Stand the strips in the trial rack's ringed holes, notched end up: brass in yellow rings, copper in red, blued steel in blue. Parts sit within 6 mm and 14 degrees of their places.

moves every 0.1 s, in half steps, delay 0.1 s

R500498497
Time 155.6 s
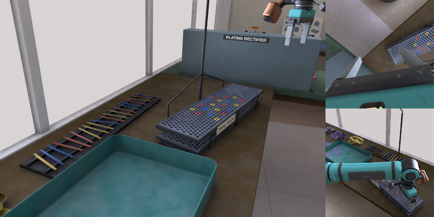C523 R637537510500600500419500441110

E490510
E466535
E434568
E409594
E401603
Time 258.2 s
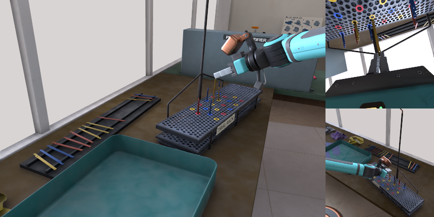C523 R552562476431550553438499421005

R499524498
R500534497
R500544497
R500550497
R500550497
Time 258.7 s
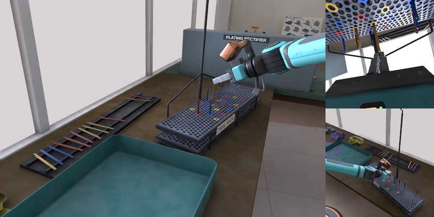C523 R552568476432550553438500421005

R500544497
R500534497
R500522497
R502512499
hold
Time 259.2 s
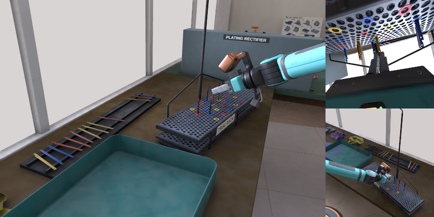C523 R552577476432550553438500421005

hold
hold
hold
R499496498501500502510
R499496498501500502508
hold
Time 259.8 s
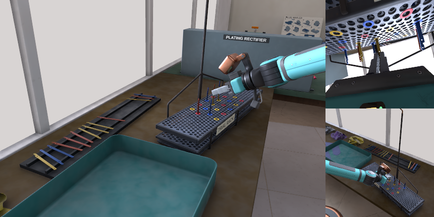C523 R552578476432550553438500421005

R500498497500500500500
hold
hold
hold
R500482497
R498462497
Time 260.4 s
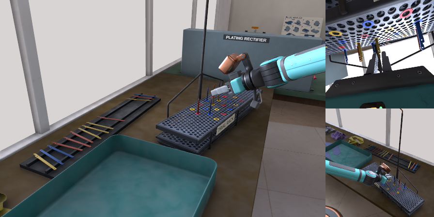C523 R552578476431550553438500421013

R485436494503496498500
R464418493506494495500
R429410490510486490500
R395414487512482483500
R366438493510478476500
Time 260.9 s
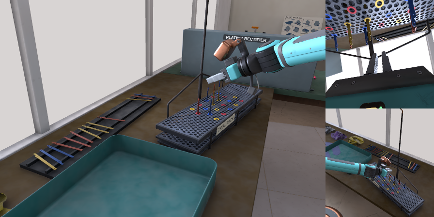C523 R544564475431550552442505418013

R354468503506476467500
R352506521500476460500
R357534537495476452500
R369556555488478447500
R383568570485482445500
